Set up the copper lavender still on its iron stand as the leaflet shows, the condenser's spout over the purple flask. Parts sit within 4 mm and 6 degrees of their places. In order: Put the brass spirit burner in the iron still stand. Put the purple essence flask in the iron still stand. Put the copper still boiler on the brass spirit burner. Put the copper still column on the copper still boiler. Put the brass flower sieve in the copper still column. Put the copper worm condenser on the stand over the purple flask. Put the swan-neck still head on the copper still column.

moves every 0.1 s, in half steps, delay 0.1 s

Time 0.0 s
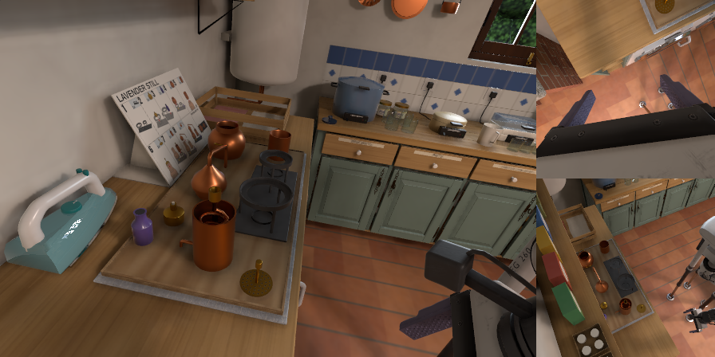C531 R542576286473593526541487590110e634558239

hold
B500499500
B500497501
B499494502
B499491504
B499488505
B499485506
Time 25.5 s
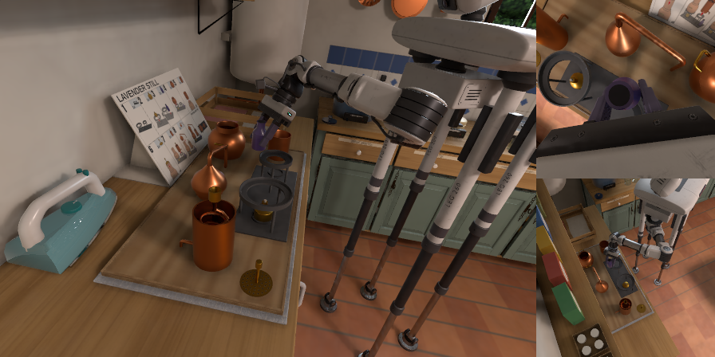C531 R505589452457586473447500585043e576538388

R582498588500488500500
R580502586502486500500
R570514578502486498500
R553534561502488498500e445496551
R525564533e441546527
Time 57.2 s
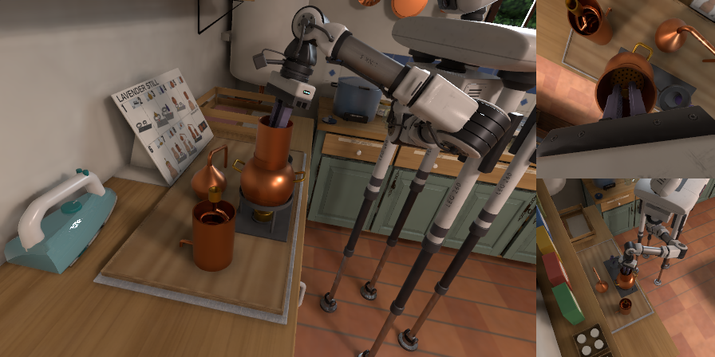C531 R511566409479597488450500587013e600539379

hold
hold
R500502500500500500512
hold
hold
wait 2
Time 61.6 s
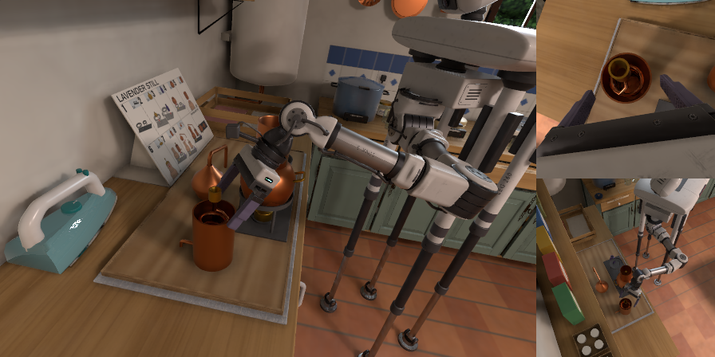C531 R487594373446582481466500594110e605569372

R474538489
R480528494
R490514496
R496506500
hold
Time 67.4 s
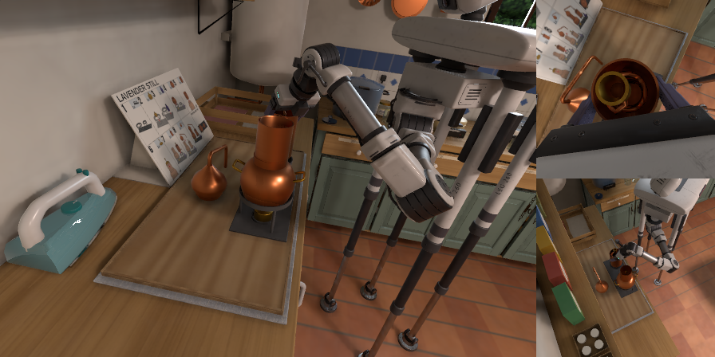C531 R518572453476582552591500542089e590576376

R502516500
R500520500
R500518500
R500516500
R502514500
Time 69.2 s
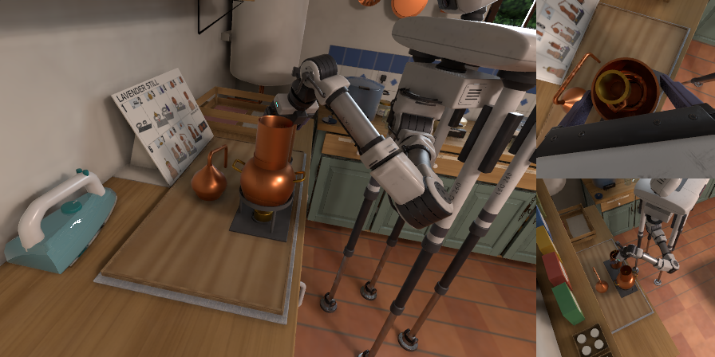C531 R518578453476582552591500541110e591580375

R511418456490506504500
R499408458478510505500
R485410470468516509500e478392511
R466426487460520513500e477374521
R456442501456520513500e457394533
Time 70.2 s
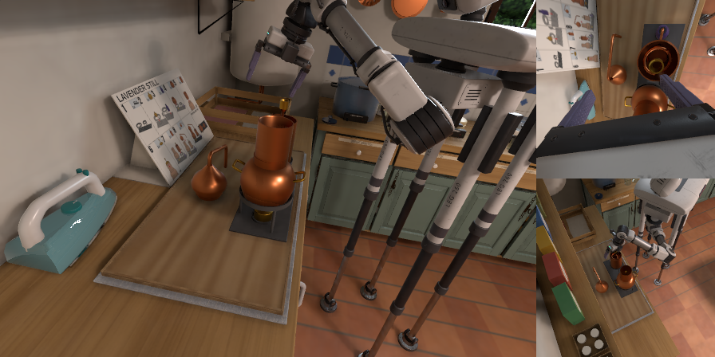C531 R507547445471595514595528511110e578540386

R434498512452522517500
R432526508456520513500
R436554503464516511500
R442582497474512509500
R452602491484508508500
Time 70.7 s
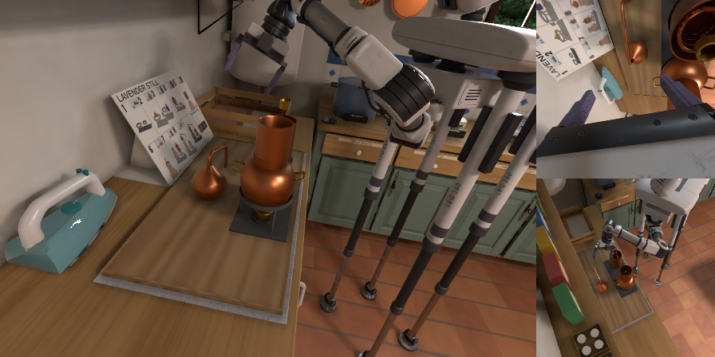C531 R492547448459589483590538480110e570531396

R462612487492504504500e484552484
R468614485e486560480
R472610485
R476600487
R482576490
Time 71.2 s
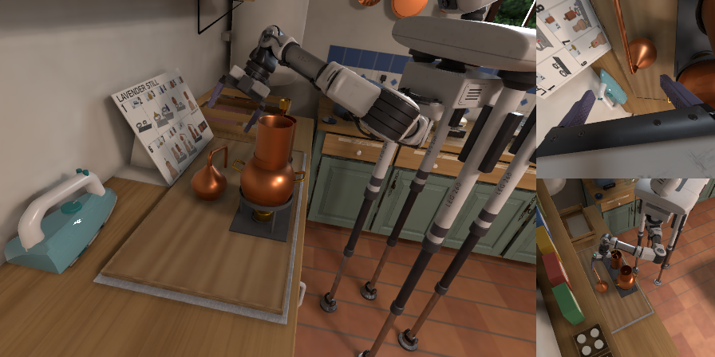C531 R480575445454586476588539472110e566542393

R488550494
R496524496
hold
R500500500
hold
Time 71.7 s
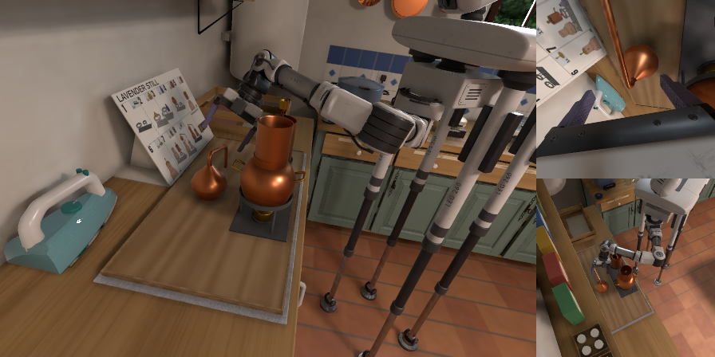C531 R477587444454586476588539472110e565548391

hold
Re504486502
Re512458506
Re520434510
Re524424517
Re524426521
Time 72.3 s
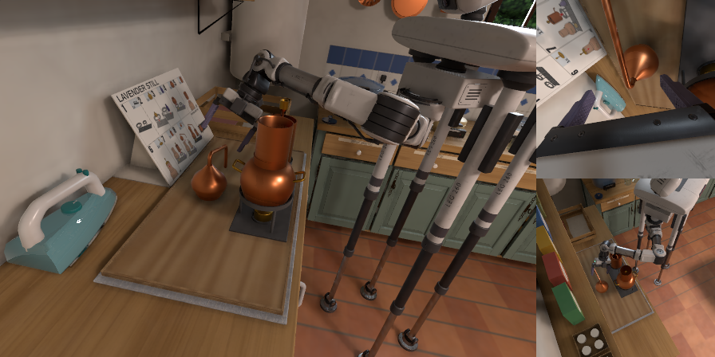C531 R477587444454586476588539472110e567541393

R500498500e521428527
Re521428531
Re519434532
Re513456522
hold
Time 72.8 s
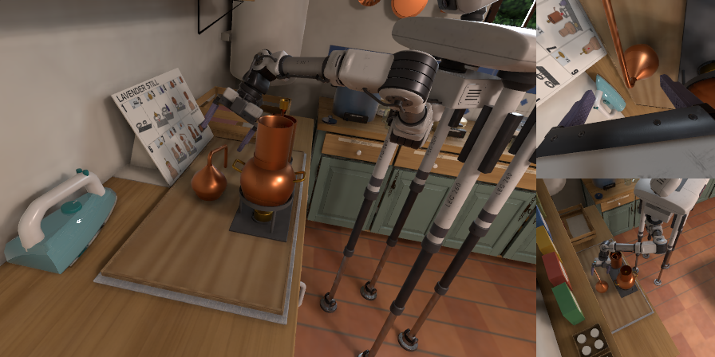C531 R477587444454586476588539472110e572523399

hold
hold
R492516494500500500460e488524490
R482532490500500500460e476550479
R474550483500498500460e469576471
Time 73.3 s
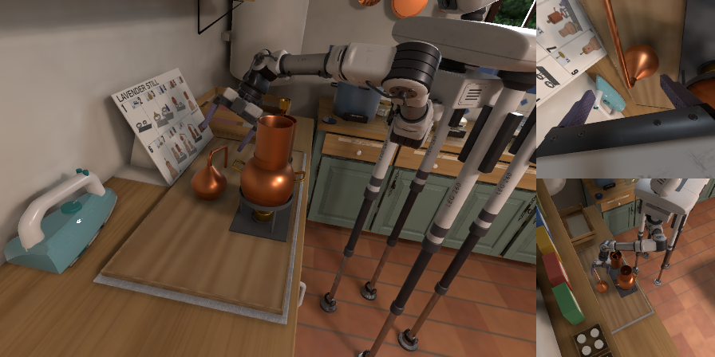C531 R477587444454586476588539472110e572522400

R470554485500500500460e467586473
R476546487500500500460e474574479
R484530492500500500464e482550488
R492516496e492524494
hold
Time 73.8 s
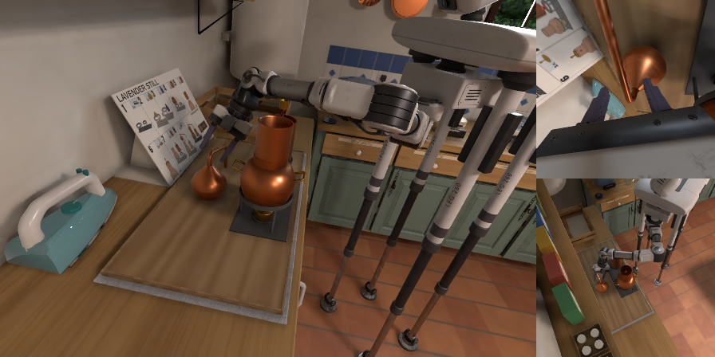C531 R471599440455586476588539472050e565539395

hold
hold
hold
hold
R500500500500500500465
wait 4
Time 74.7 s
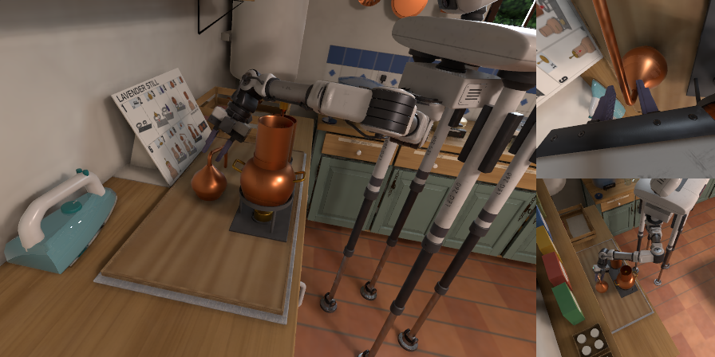C531 R471599440454586476588539472033e565540394

hold
hold
hold
R500488500e500504498
R500470500e500510496
R500442500e502502498
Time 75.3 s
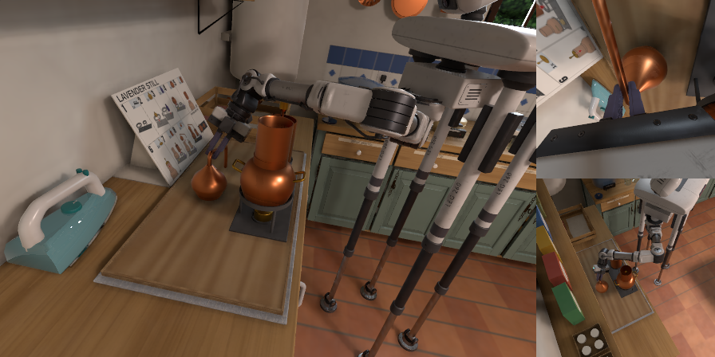C531 R471599440455586476588539472011e565540394

R500412500e502488504
R500392500e498490506
R500384500e498482510
R502386502e500472514
R500382502e492478518
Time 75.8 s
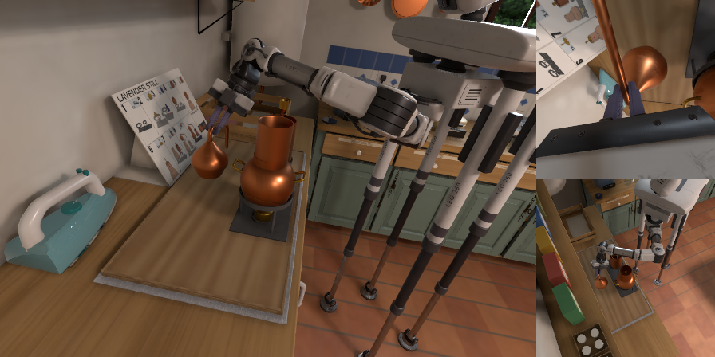C531 R471578440455586476588539473011e565539395

R502382500e490478520
R504384496e495464524
R514386492e510452520
R528390487
R545398475
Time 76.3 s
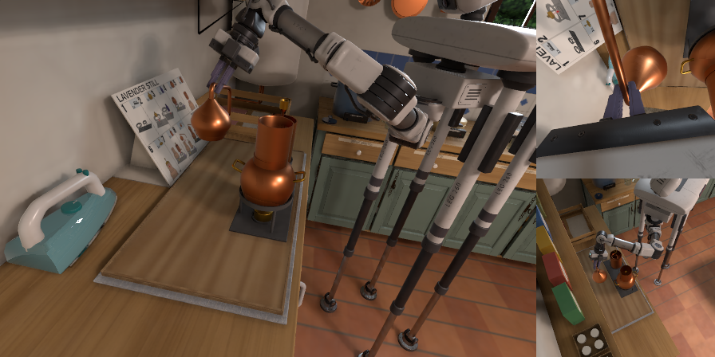C531 R472549439455586476588539472011e564531400

R559408463
R573422458
R581432454
R587440452
R587444450
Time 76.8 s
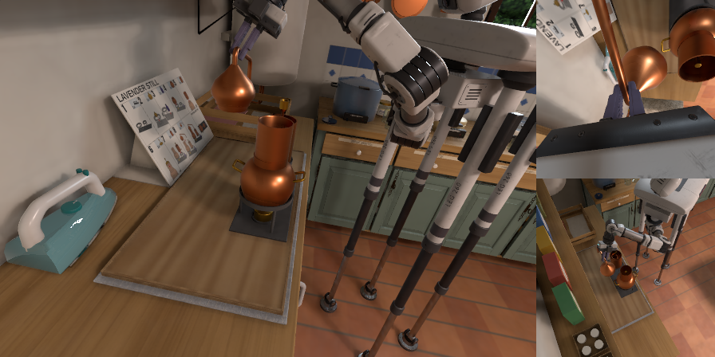C531 R487527431454586476588539472011e576522397

R585448450
R581458454
R567482462e561502475
R549514471
R528538481
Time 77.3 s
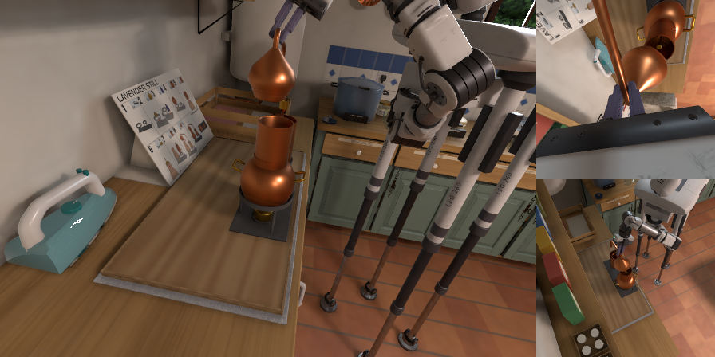C531 R507516419454586476588539472011e592520390

R512544490
R504532496
R502514500
hold
hold
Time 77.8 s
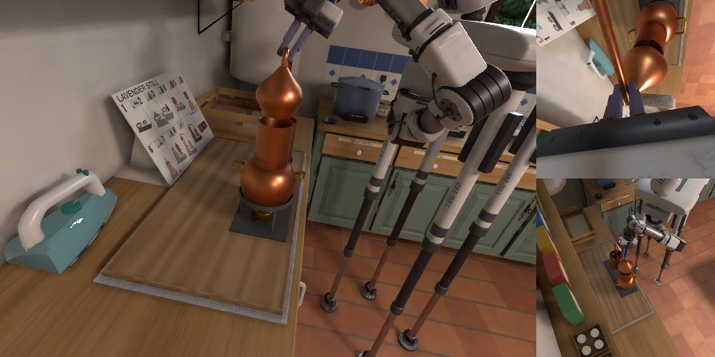C531 R511524416454586476588539472011e597525385

hold
R498510500
R498522500498502502500
R498528498
R500526498
R500522500
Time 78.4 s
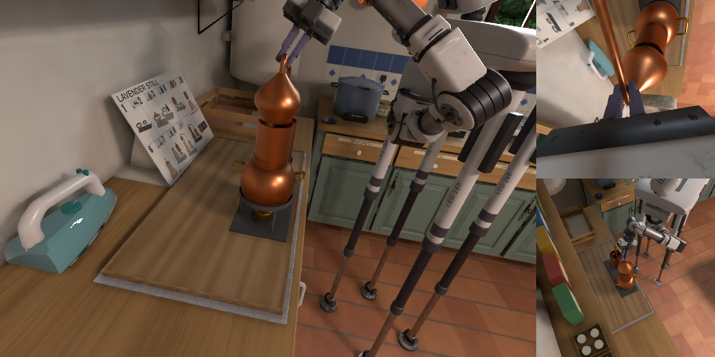C531 R511528416454585476587540471011e598527384

R500518500
R500510500
hold
hold
R500502500500500500540
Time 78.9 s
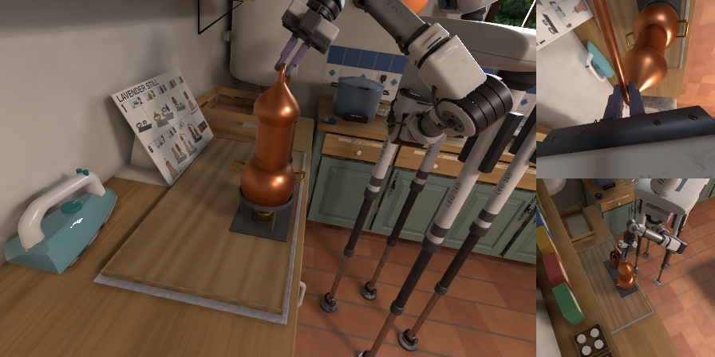C531 R511532416454585476587540472011e599529383

R500502500500500500540
R500502500500500500540
R500502500500500500540
R500502500500500500540
R500500500500500500540
R500500500500500500540
R500500500500500500540
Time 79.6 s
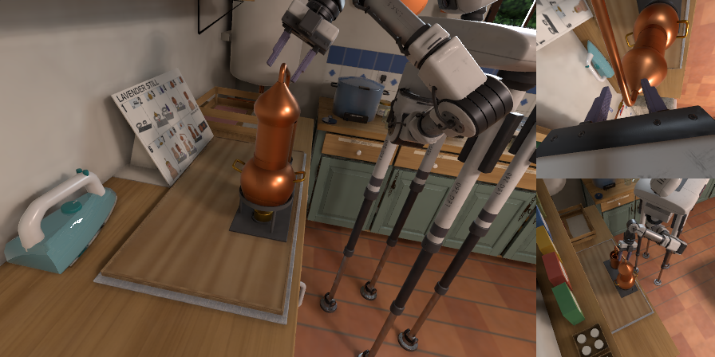C531 R511532416454585476587540472051e599529383

R500500500500500500540
R500500500500500500540
R500500500500500500540
R500500500500500500529
hold
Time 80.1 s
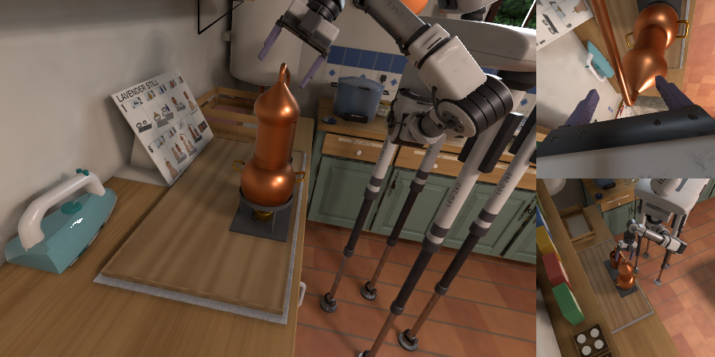C531 R511532416453585476587540472103e599529383

hold
R504492502
R512478506
R526460515
R543444523
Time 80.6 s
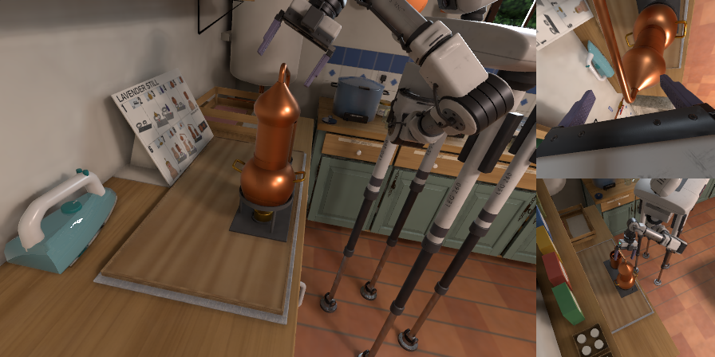C531 R512529417454585476587540472110e599528383

R561448529
R571464534
R565484530
R549494523
R530500513e522492503
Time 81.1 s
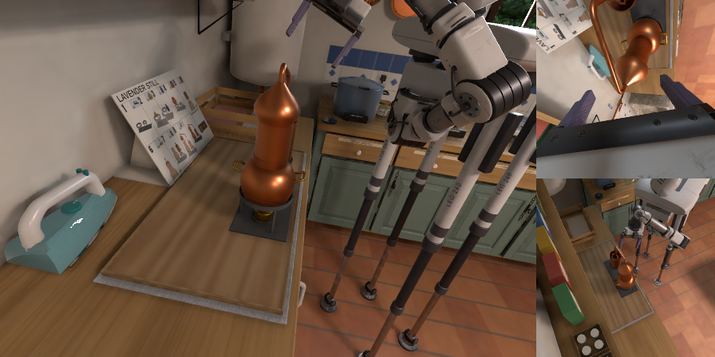C531 R526520424453585476587540471110e605523385

Re516492504
hold
hold
hold
hold
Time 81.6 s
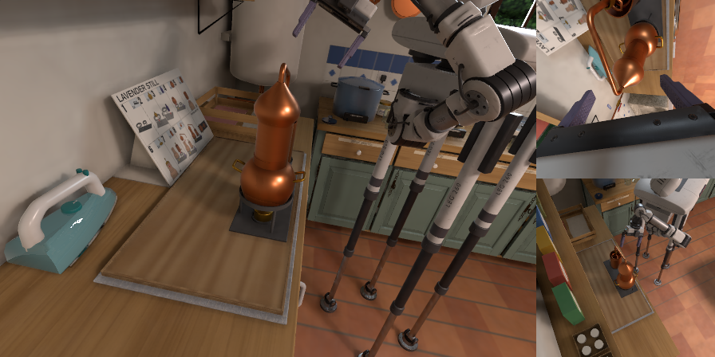C531 R530520425454585476587540472110e608522386

hold
hold
hold
hold
hold
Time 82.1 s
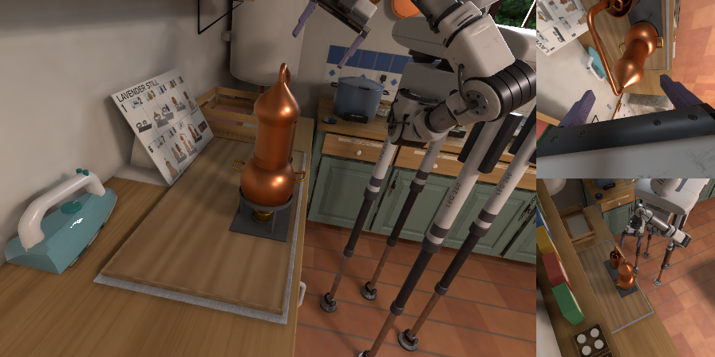C531 R530520425454585476587540472110e608522386

hold
hold
hold
hold
hold
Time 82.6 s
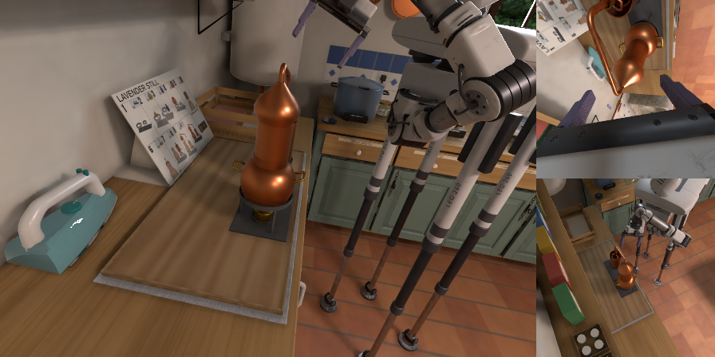C531 R530520425454585476587540472110e608522386

done
